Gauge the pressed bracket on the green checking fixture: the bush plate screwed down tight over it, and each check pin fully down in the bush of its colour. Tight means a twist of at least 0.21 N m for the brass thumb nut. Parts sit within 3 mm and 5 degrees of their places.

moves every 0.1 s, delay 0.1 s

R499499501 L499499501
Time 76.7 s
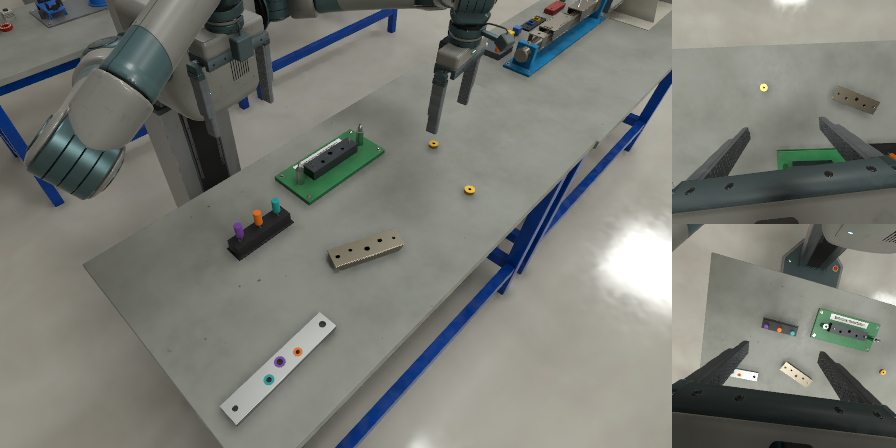C549 R457628430500600500562500578128e412599370 L564651462500600500438500422128e562611543

B495500500
B483500500
B471500500
B469500500
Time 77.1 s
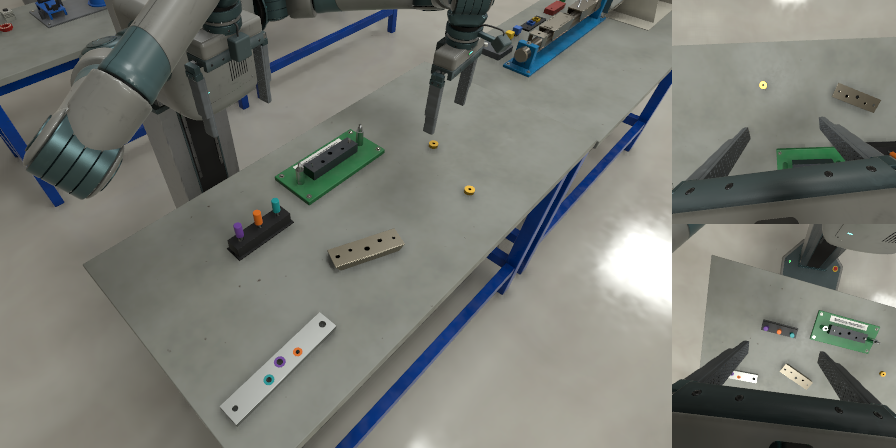C549 R452628433499600501562500578128e406599375 L560651466499600501438500422128e557611547

B478500500
hold
hold
hold
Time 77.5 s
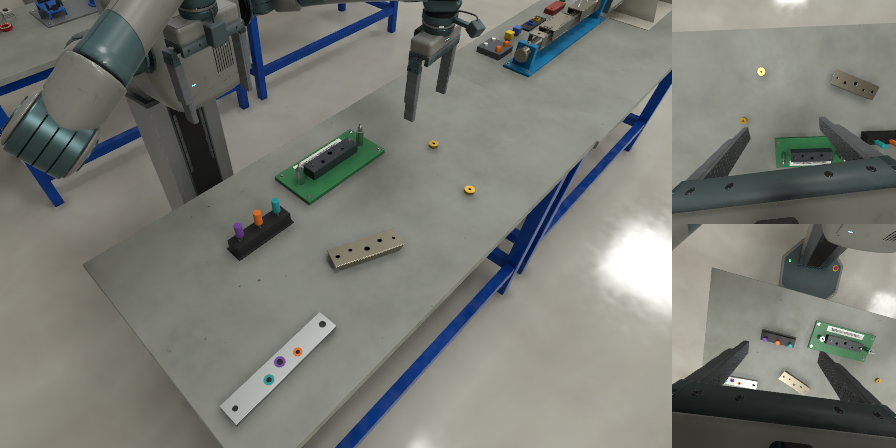C549 R447627438500600500562500578128e402600378 L554651470500600500438500422128e552611550

hold
hold
hold
hold
